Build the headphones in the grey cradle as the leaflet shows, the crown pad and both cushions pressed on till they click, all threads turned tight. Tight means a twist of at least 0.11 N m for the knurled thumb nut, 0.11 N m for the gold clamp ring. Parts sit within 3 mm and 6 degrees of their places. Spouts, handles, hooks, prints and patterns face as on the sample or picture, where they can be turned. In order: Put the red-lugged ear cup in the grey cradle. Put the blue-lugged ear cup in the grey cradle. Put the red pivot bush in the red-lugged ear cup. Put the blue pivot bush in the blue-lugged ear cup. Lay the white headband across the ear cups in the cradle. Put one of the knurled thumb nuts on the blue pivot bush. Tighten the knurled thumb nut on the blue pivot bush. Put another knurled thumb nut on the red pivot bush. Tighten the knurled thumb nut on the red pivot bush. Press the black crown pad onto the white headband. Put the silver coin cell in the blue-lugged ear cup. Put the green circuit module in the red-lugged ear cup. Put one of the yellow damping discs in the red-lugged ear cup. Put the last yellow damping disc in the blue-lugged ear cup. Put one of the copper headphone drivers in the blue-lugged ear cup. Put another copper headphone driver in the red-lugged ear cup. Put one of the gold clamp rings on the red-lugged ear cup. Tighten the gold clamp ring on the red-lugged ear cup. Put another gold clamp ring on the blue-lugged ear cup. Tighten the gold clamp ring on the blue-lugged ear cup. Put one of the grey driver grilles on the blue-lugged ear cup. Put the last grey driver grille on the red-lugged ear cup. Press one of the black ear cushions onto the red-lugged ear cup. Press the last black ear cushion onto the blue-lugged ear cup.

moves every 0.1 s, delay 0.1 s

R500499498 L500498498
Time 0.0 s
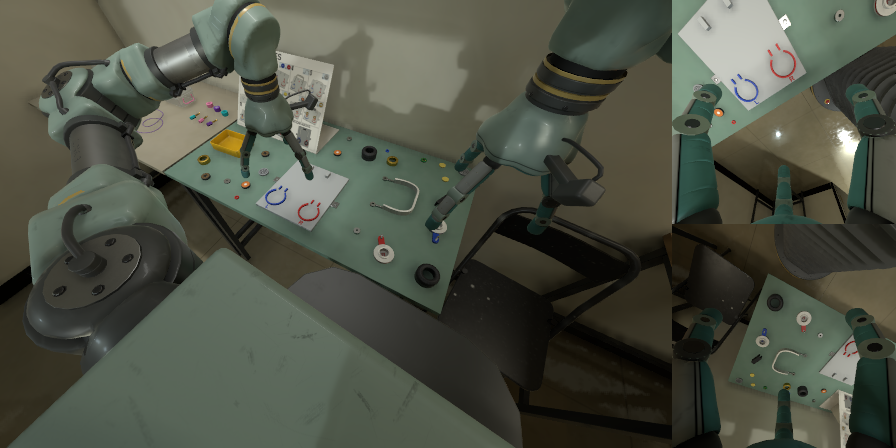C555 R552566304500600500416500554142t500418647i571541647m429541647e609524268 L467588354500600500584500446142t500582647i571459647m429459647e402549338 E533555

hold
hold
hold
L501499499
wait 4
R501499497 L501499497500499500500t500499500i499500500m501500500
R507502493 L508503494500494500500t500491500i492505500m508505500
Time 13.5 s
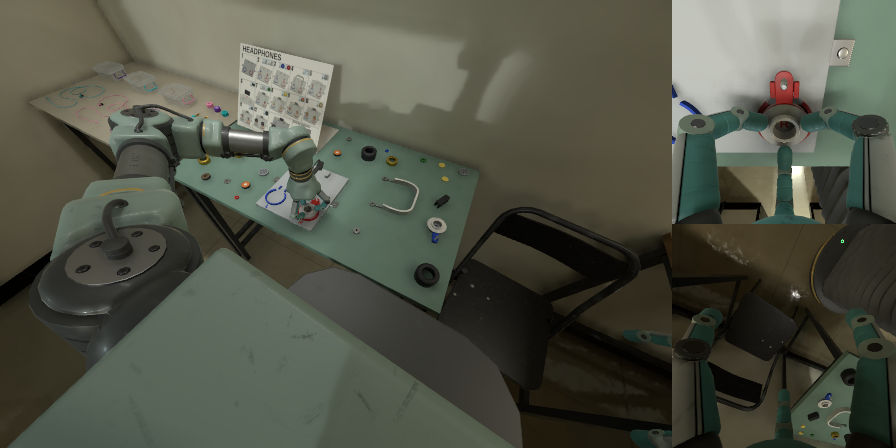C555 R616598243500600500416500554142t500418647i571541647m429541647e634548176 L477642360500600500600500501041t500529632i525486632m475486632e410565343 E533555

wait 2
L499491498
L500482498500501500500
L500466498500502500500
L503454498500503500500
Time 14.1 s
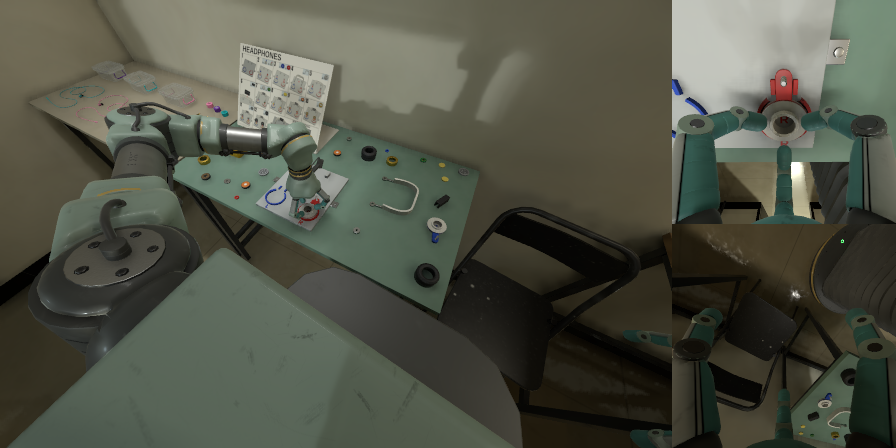C555 R616598243500600500416500554142t500418647i571541647m429541647e634548176 L477638359500600500600500501042t500529633i525486632m475486633e410564342 E533555

L511447497500506500500
L523448496499508500500
L542461494499511500500
L558476492500513500500
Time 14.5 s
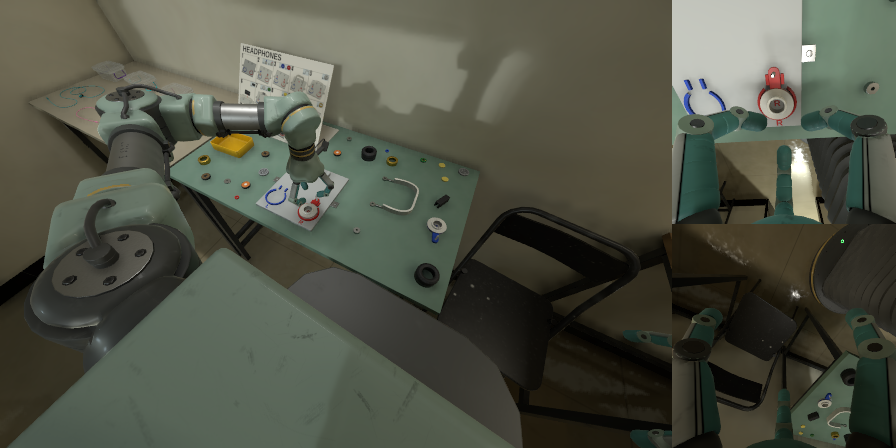C555 R616598243500600500416500554142t500418647i571541647m429541647e634548176 L481622359500600500600500494042t500529633i525486632m475486633e411558344 E533555

L569490490500515501500
L573498490500515500500
L574502489500516500500
L574503489500516499500
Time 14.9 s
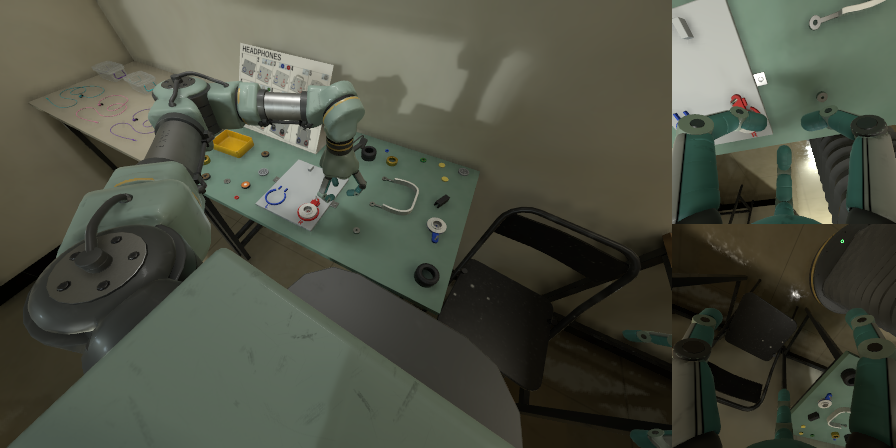C555 R616599243500600500416500554142t500418647i571541647m429541647e633548176 L504618356500600500597500477042t500529633i525486632m475486633e431557352 E533555

L573503489501517500500
L573503489500517500500
L573504489500518500500
L573504490500517499500
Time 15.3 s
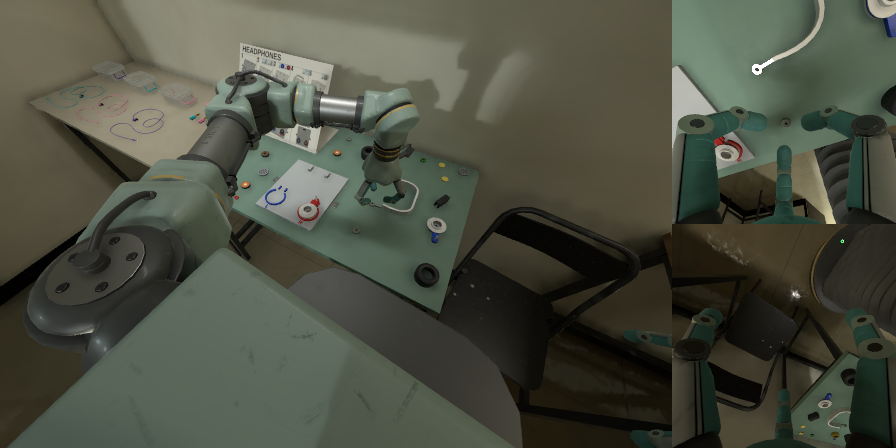C555 R616599243500600500416500554142t500418647i571541647m429541647e633548176 L530620352499600500591501458042t500529633i525486632m475486633e456557356 E533555

L572504490501517499500
L572503490501516499500
L570502490500516499500
L566502491500515499500
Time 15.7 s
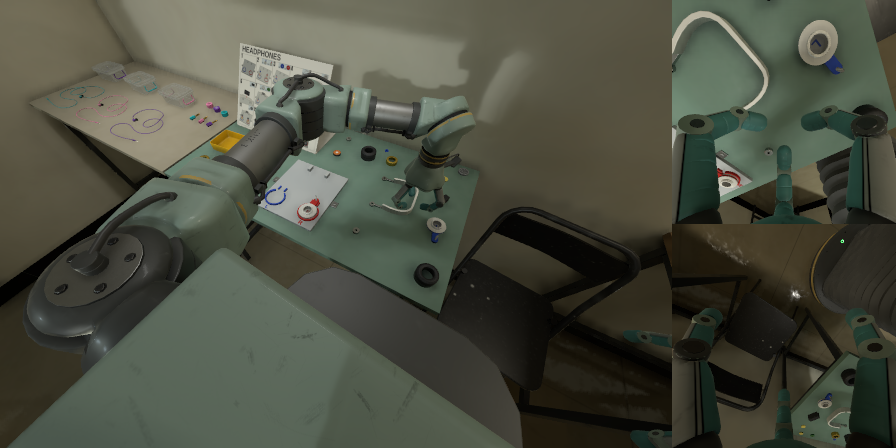C555 R616599243500600500416500554142t500418647i571541647m429541647e633548176 L555621349499600500581501441042t500529633i525486632m475486633e481557352 E533555

L555502492500513499500
L543501493501511499500
L528500495501509499500
L518500497501506499500
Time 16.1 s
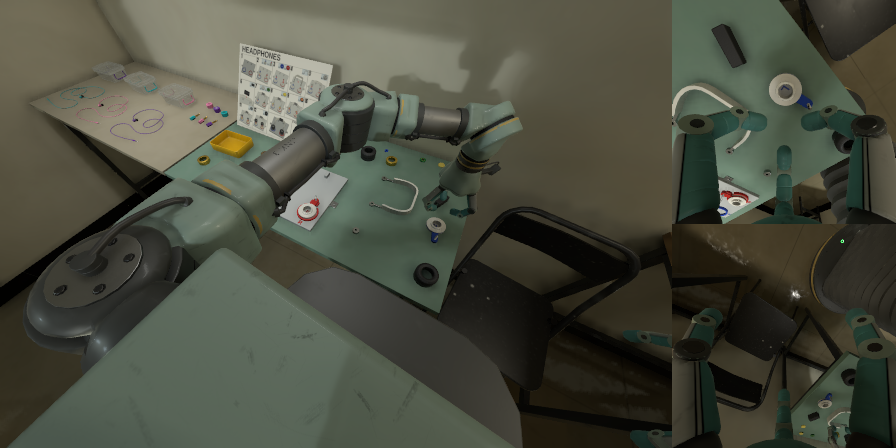C555 R615599243500600500416500554142t500418647i571541647m429541647e633548176 L573622347499600500571500429041t500529633i525486632m475486633e502556344 E533555

hold
L503499500500501499500
hold
hold
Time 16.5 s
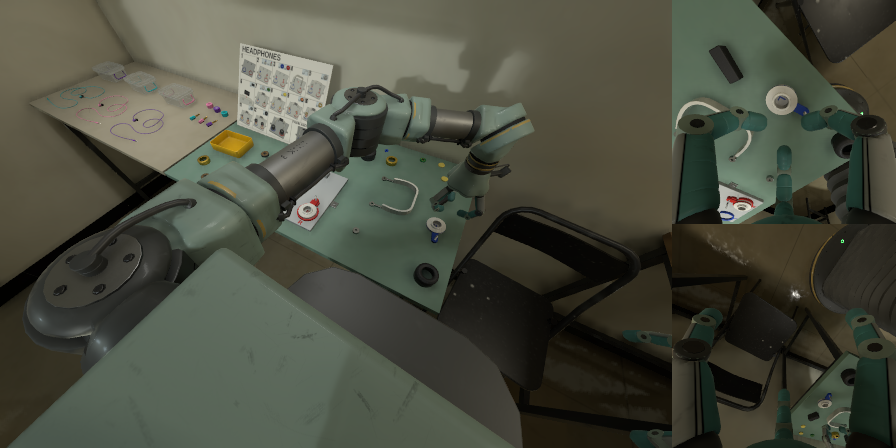C555 R615599243500600500416500554142t500418647i571541647m429541647e633548176 L577623346500600500568500426041t500529633i525486632m475486633e507556340 E533555

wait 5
L497499500
hold
hold
L498498499
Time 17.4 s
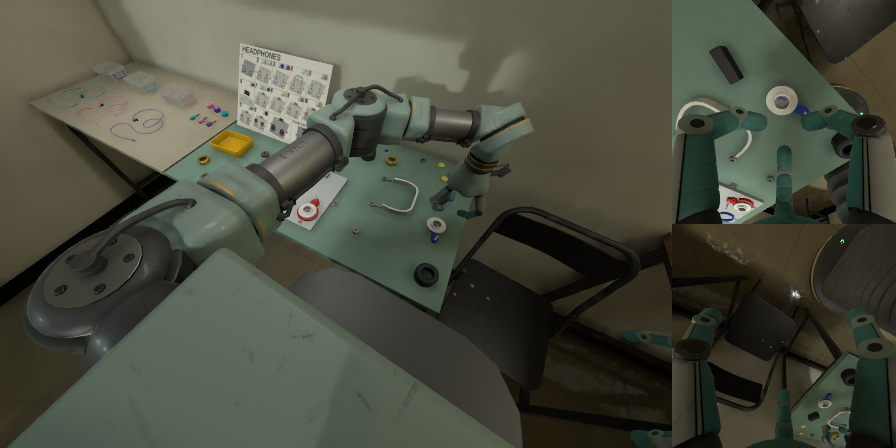C555 R615599243500600500416500554142t500418647i571541647m429541647e633548176 L577623347500600500568500426041t500529633i525486632m475486633e506556341 E533555

hold
hold
L498507500
L497517500
L496531501
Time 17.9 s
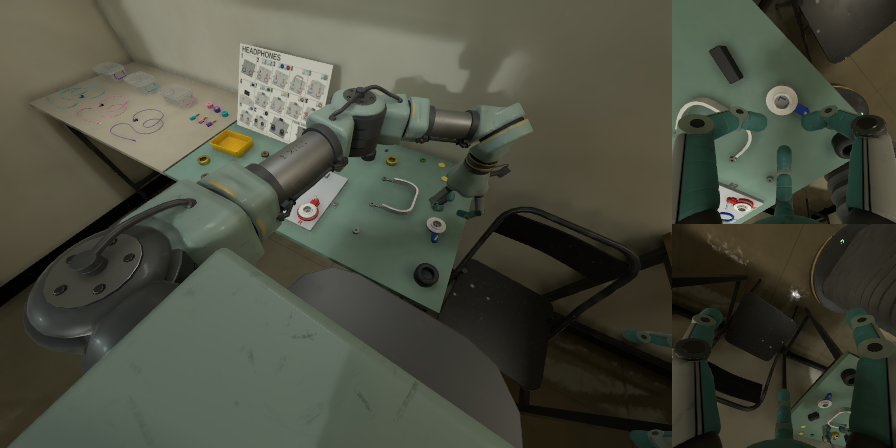C555 R615599243500600500416500554142t500418647i571541647m429541647e633548176 L577624347500600500568500426041t500529633i525486632m475486633e506556341 E533555

L496539501e503530494
L496542501
L497540500
L497531500500500500500
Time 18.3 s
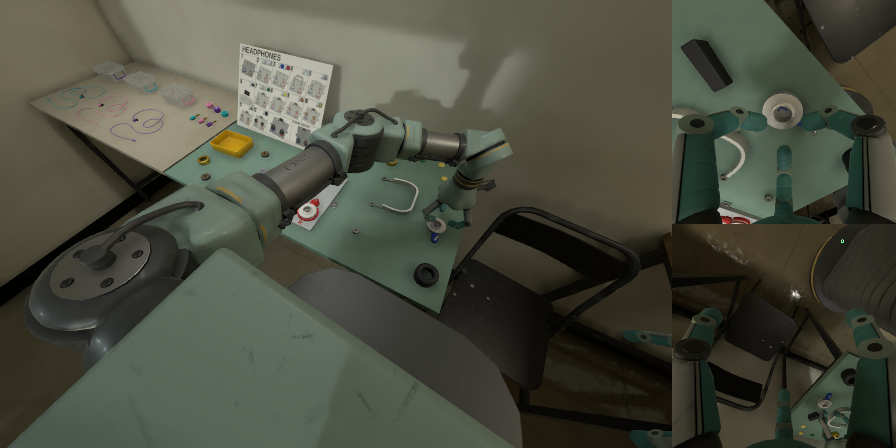C555 R615599243500600500416500554142t500418647i571541647m429541647e633548176 L576637347500600500568500426041t500529633i525486632m475486633e506565339 E533555

L498523500
L498512500
hold
hold
